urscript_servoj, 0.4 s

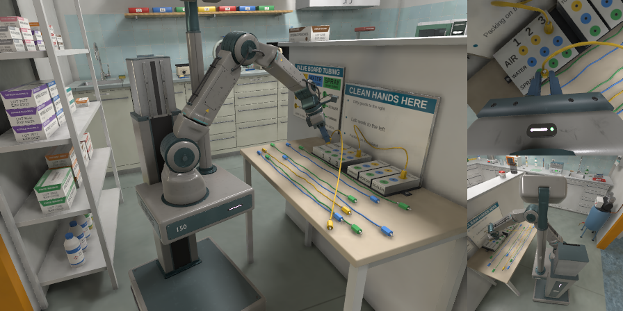R joints -80 32 11 94 -36 41 71, 146 608 806, 30 32 -90, 68 -73 -3, 16. Torso joints 320. Base. Camera 884 -295 1193, -79 48 -37, 53 84 -5
servoj([-1.4005, 0.5499, 0.1870, 1.6386, -0.6302, 0.7075, 1.2328])
rq_move(219)
set_torso([0.320])
set_base([0.000, 0.000, 0.0000])

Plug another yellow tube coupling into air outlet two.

servoj([-1.4630, 0.6543, 0.0445, 1.5663, -0.8805, 0.4942, 1.2905])
rq_move(255)
set_base([0.000, 0.000, -0.0002])
